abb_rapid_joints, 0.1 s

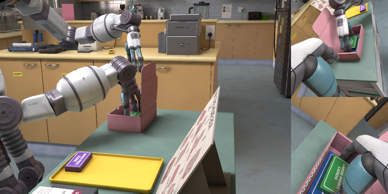R joints 34 17 -35 102 49 -77 -41, 575 40 815, 5 0 -100, 19 98 1, 93, tips 21 0 153, 30 114 155, 5 114 155. L joints 24 56 -10 116 83 -77 -38, 537 318 977, 0 0 -100, -41 91 0, 119, tips 21 13 152, 30 -130 153, 5 -130 155. Torso joints 540. Base. Camera 820 -1329 1269, -13 96 -26, 99 13 -2
T_ROB_R: MoveAbsJ [33.6,17.1,-34.5,102.0,48.6,-77.2,-40.6], vmax, fine, tool0;
T_ROB_R: g_MoveTo 93.3;
T_ROB_R: Set_thumb [20.6,0.3,153.1];
T_ROB_R: Set_index [29.8,113.6,154.9];
T_ROB_R: Set_middle [5.4,114.2,154.6];
T_ROB_L: MoveAbsJ [24.5,55.8,-9.9,115.5,83.1,-76.8,-37.6], vmax, fine, tool0;
T_ROB_L: g_MoveTo 119.0;
T_ROB_L: Set_thumb [21.2,13.4,151.9];
T_ROB_L: Set_index [29.9,-129.8,153.5];
T_ROB_L: Set_middle [5.4,-129.8,154.5];
Set_torso [539.8];
Set_base [0.0,0.0,0.0];

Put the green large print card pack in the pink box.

T_ROB_R: MoveAbsJ [33.6,17.2,-34.4,102.0,48.8,-77.1,-40.7], vmax, fine, tool0;
T_ROB_R: g_MoveTo 78.4;
T_ROB_R: Set_thumb [20.6,6.3,154.1];
T_ROB_R: Set_index [29.8,109.6,154.9];
T_ROB_R: Set_middle [5.4,112.2,154.6];
T_ROB_L: Set_thumb [21.3,12.8,152.5];
T_ROB_L: Set_index [30.1,-130.1,153.5];
T_ROB_L: Set_middle [5.4,-130.1,154.5];
Set_base [0.1,-0.1,0.0];
